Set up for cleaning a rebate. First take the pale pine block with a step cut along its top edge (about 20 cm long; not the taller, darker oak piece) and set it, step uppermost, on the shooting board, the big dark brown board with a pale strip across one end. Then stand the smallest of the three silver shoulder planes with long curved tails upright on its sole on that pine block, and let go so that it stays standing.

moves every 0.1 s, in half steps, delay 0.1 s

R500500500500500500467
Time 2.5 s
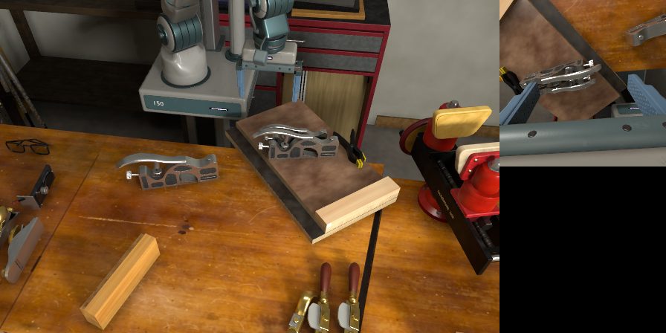C546 R510649450500600501401500516110e465572523

R489506491
R474516477497502500500
R457526461496506501500
R445534447494508503500
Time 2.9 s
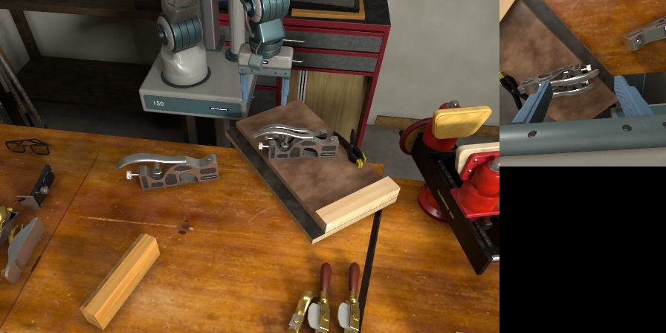C546 R505652445500600499402500517077e464572522

R434542438493508501500
R427546434493508501500
R424546431493508501500
R426544429491510502500
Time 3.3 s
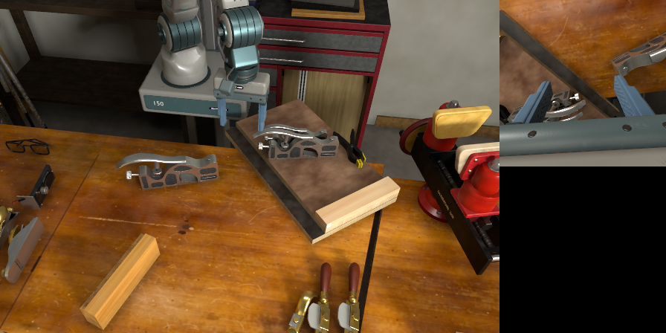C546 R491661432499600495403500523077e464575514

R424546431491510502500
R426546432491508502500
R424546431491508502500
R424546431491510502500
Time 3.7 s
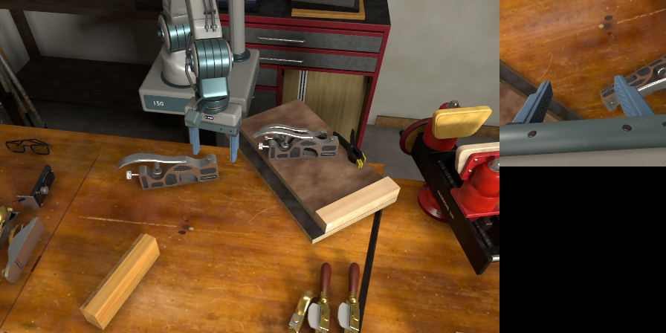C546 R475671418497599489404500529077e462579505

R424546431491510502500
R426546432491510502500
R424546431491508502500
R424546431493508504500
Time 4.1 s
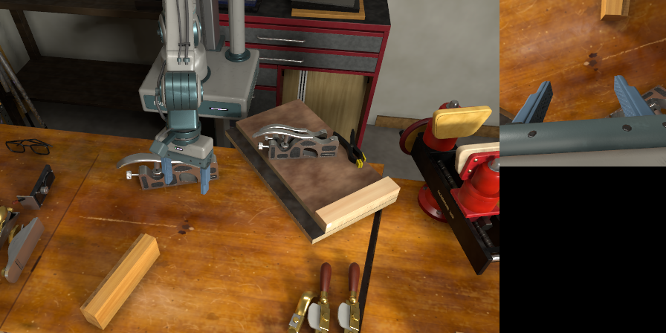C546 R460681404494599484407500536077e459586493

R424546431493508504500
R426546432491510502500
R427544434491510502500
R430542437493508504500
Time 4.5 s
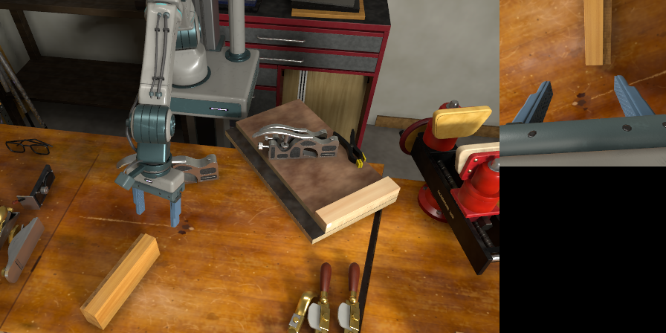C546 R444690390491598480409500542077e455597482

R442536445494506503500
R454530455494506503500
R469518471
hold
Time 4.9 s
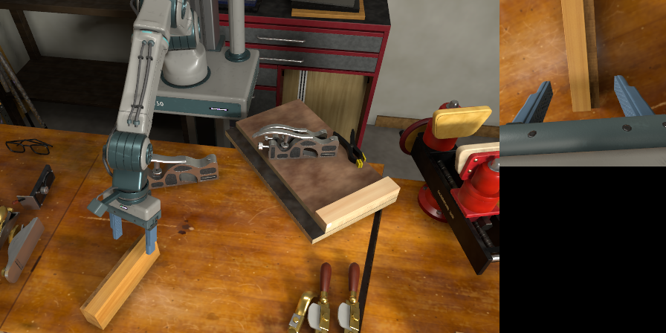C546 R434697380488597478411500546077e451605474

hold
hold
hold
hold
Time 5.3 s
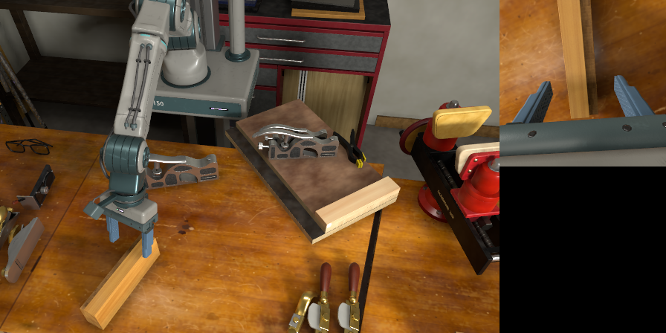C546 R434697380488597477411500546077e451605474

R494516481
R486534464500498500500
R480556454
R478560455
R482550465
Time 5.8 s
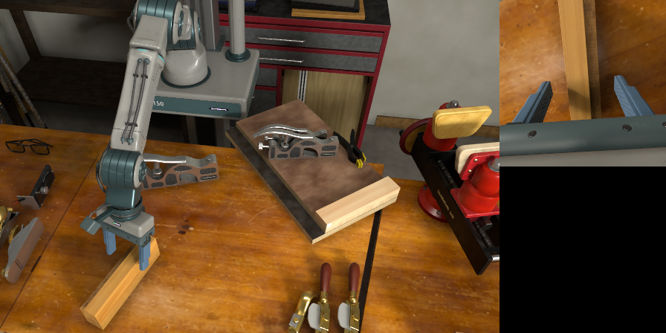C546 R431705373489597477411500545077e448617467

R487536474
R494518487
hold
R500498500
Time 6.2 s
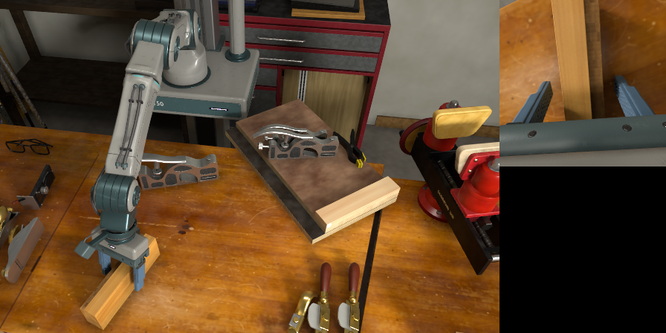C546 R429711368489597477411500545077e446623464

hold
R500500500500500500460
R500500500500500500460
R500500500500500500460
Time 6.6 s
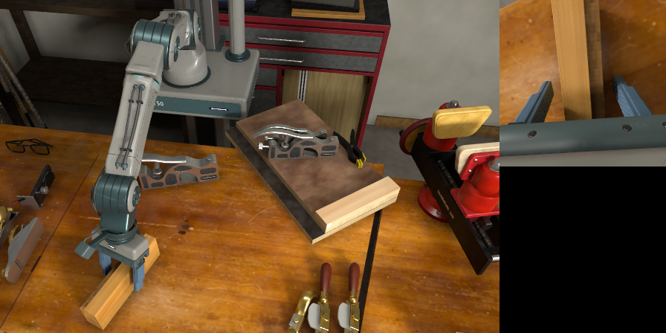C546 R429711368489597477411500545044e446623464

R500500500500500500490
R500496500500498500490
R501480501500498500490
R505460503500498500500
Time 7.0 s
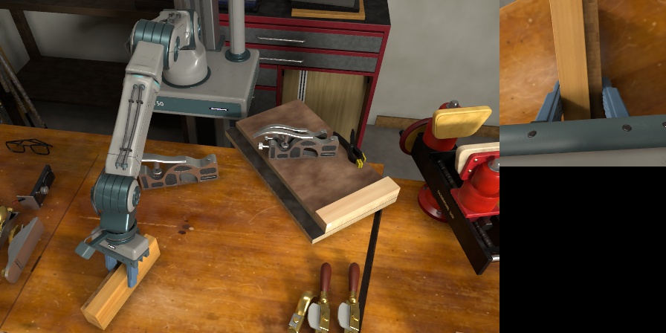C546 R429710368489597477410500544042e446623464

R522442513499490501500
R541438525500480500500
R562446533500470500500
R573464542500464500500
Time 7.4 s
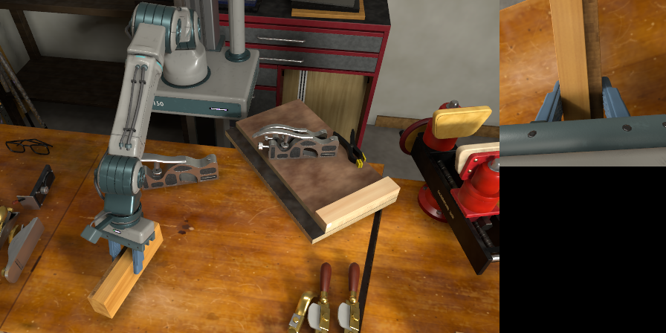C546 R436699372492597475405500532042e448612470

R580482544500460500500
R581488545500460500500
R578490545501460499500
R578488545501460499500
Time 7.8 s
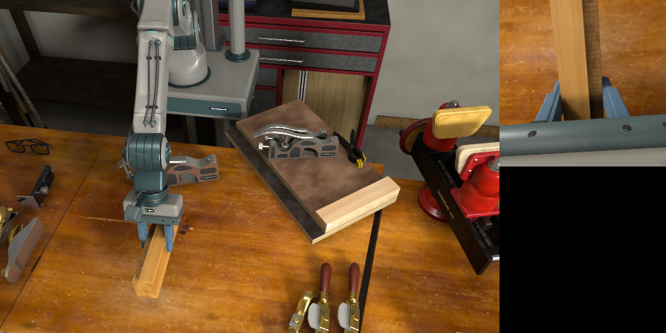C546 R453696382499597474400500504042e452602477

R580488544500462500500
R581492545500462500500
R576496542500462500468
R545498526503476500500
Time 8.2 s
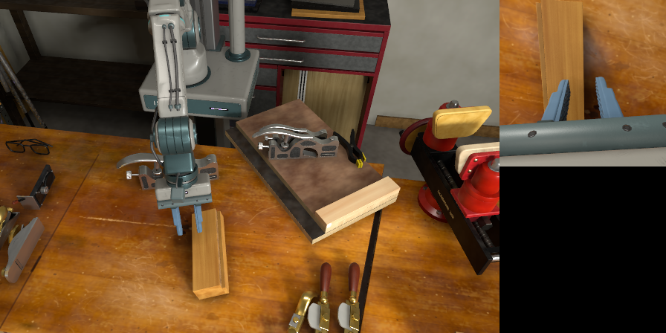C546 R469694391506596474403500476032e454595483

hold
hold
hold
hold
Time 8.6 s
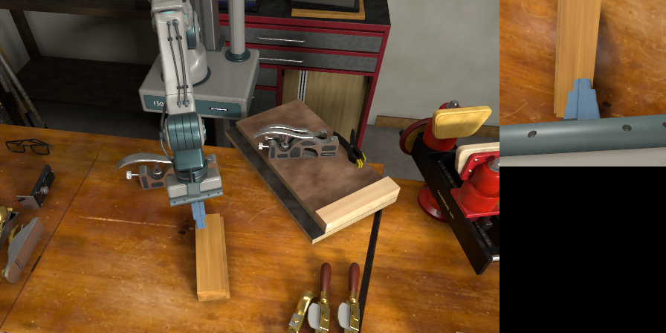C546 R471694392507597475404500473000e454595483

R503504495507504502540
R506510489514508504540
R512516484521512505540
R515522481524516506540
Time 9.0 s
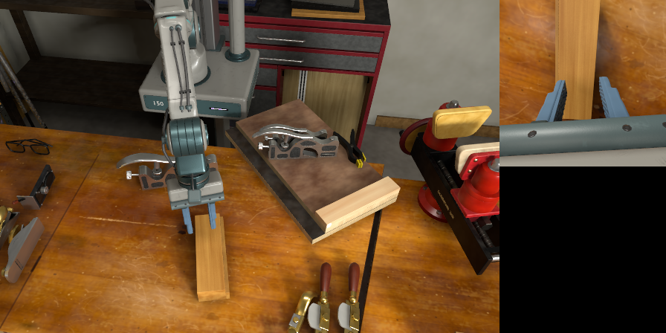C546 R472696390504599484403500478052e456601478

R514534479524518506540
R512546481522516504519
R508554488515510502500
R503554495508504500500
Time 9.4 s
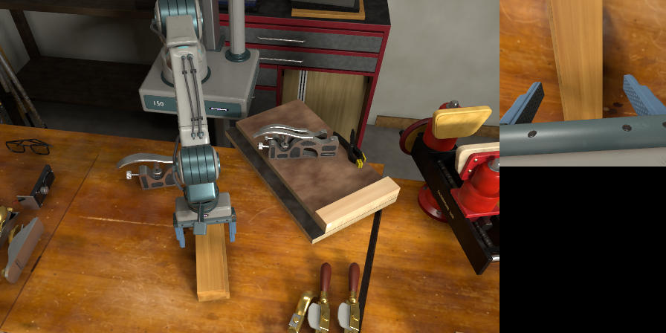C546 R475704386500600499401500488099e461616469

R501542499
R500528500
R500514500
hold
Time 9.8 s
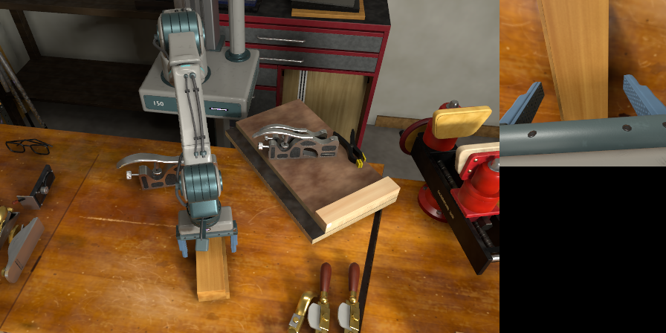C546 R475711386500600500401500489099e461620467

hold
hold
R500500500500500500460
R500500500500500500460
R500500500500500500460
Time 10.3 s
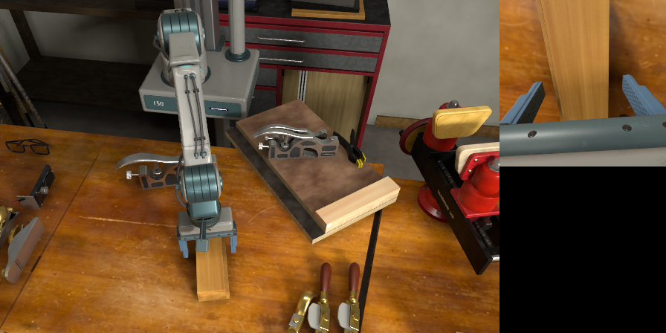C546 R475711386500600500401500489067e461620467

R500500500500500500460
R500500500500500500490
R500500500500500500490
R500500500500500500490
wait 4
R500494500500500494500
R497488500502500487500
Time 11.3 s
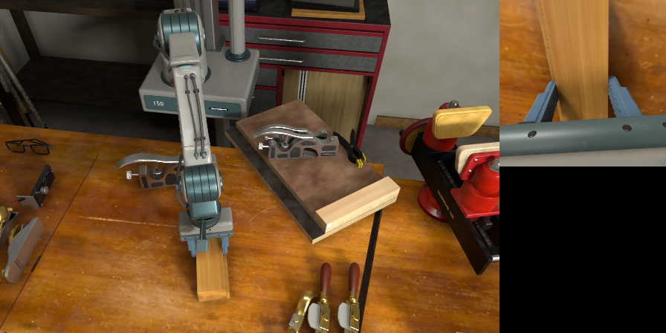C546 R475711386501600500401501489060e460620467

R494480500503502479500
R493478501502502472500
R493478501505502466500
R490484501505502463500
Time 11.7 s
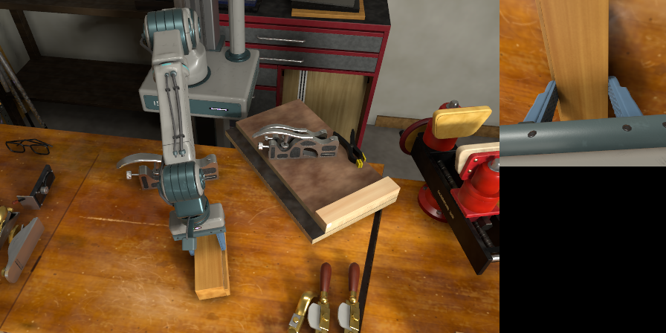C546 R474707386520598502403520490060e451618466

R489490499503502462500
R490494501503502462500
R490494501505500461500
R490496501505500461500
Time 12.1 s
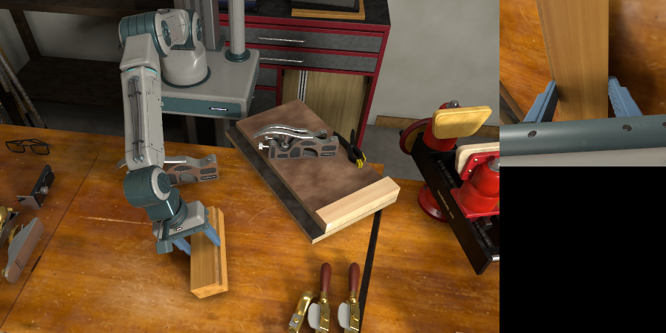C546 R472706386545589505411546492060e438621465

R487496501502502460500
R489498502502502460500
R489498502503502462500
R490502501505502461500
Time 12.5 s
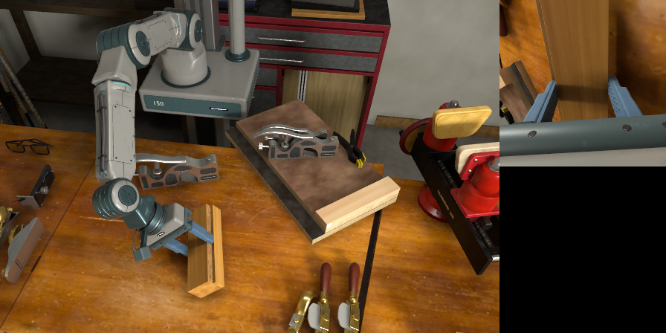C546 R470705386568573506427568494060e426628464

R490504501505502461500
R489508502503502462500
R490512501502502466500
R493514501502502472500
